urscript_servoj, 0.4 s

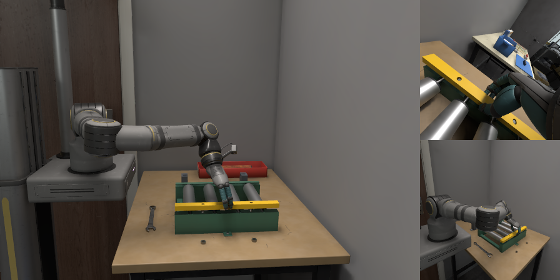R joints 76 91 85 113 51 -98 -50, 479 -188 86, 23 2 -97, 1 -100 -2, 16, tips 13 25 104, 20 54 105, 5 54 105. Torso joints 580. Base. Camera 343 -1092 465, 9 97 -21, 100 -9 1
servoj([1.3325, 1.5938, 1.4790, 1.9747, 0.8837, -1.7135, -0.8811])
rq_move(203)
set_thumb([0.013, 0.025, 0.104])
set_index([0.020, 0.054, 0.105])
set_middle([0.005, 0.054, 0.105])
set_torso([0.580])
set_base([0.000, 0.000, 0.0000])

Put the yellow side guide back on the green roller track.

servoj([1.3199, 1.5615, 1.4230, 1.9641, 0.8972, -1.6624, -0.8418])
rq_move(250)
set_thumb([0.015, 0.046, 0.097])
set_index([0.018, 0.042, 0.101])
set_middle([0.005, 0.043, 0.100])
set_torso([0.582])
set_base([0.000, 0.000, -0.0001])
